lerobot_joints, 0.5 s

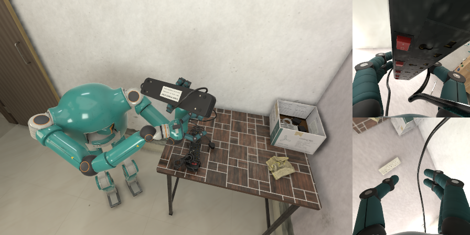R joints 108 0 -40 71 41 -30 -47, 523 390 368, 32 95 1, -84 28 46, 53, tips 0 -35 146, 12 34 147, -12 34 147. L joints 79 34 33 120 68 -54 19, 529 253 584, 60 -54 60, 15 -65 -74, 63, tips 0 38 145, 12 -40 146, -12 -44 146. Torso joints 355. Camera 977 -9 972, -63 37 -68, 51 86 0
{"right_j1.pos": 108.3, "right_j2.pos": -0.3, "right_j3.pos": -39.5, "right_j4.pos": 70.9, "right_j5.pos": 41.0, "right_j6.pos": -29.9, "right_j7.pos": -47.3, "right_grip.pos": 42, "right_thumb_x.pos": 0.0, "right_thumb_y.pos": -35.5, "right_thumb_z.pos": 145.9, "right_index_x.pos": 11.5, "right_index_y.pos": 34.4, "right_index_z.pos": 146.9, "right_middle_x.pos": -11.5, "right_middle_y.pos": 34.4, "right_middle_z.pos": 146.9, "left_j1.pos": 79.2, "left_j2.pos": 34.5, "left_j3.pos": 32.8, "left_j4.pos": 119.6, "left_j5.pos": 68.4, "left_j6.pos": -54.1, "left_j7.pos": 19.2, "left_grip.pos": 50, "left_thumb_x.pos": 0.0, "left_thumb_y.pos": 38.2, "left_thumb_z.pos": 144.7, "left_index_x.pos": 11.5, "left_index_y.pos": -40.3, "left_index_z.pos": 146.3, "left_middle_x.pos": -11.5, "left_middle_y.pos": -44.1, "left_middle_z.pos": 146.4, "t1.pos": 355.0}

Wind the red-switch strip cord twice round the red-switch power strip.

{"right_j1.pos": 116.2, "right_j2.pos": -4.3, "right_j3.pos": -42.5, "right_j4.pos": 55.9, "right_j5.pos": 58.7, "right_j6.pos": -20.4, "right_j7.pos": -55.9, "right_grip.pos": 17, "right_thumb_x.pos": 0.0, "right_thumb_y.pos": -12.8, "right_thumb_z.pos": 140.0, "right_index_x.pos": 11.5, "right_index_y.pos": 16.8, "right_index_z.pos": 143.5, "right_middle_x.pos": -11.5, "right_middle_y.pos": 16.8, "right_middle_z.pos": 143.5, "left_j1.pos": 79.4, "left_j2.pos": 34.6, "left_j3.pos": 32.7, "left_j4.pos": 119.5, "left_j5.pos": 68.4, "left_j6.pos": -54.2, "left_j7.pos": 19.3, "left_grip.pos": 39, "left_thumb_x.pos": 0.0, "left_thumb_y.pos": 8.1, "left_thumb_z.pos": 136.6, "left_index_x.pos": 11.5, "left_index_y.pos": -16.0, "left_index_z.pos": 141.4, "left_middle_x.pos": -11.5, "left_middle_y.pos": -16.0, "left_middle_z.pos": 142.3, "t1.pos": 355.1}
